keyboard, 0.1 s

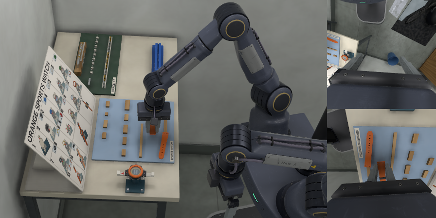R 40 1325 1066, 0 100 0, -100 0 -9, 21. L 212 1062 641, 0 100 0, 25 0 -97, 110. Base. Camera 1384, 5 75 66, 100 -6 0

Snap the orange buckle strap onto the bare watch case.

R> a8 r8 s17 q8 x7
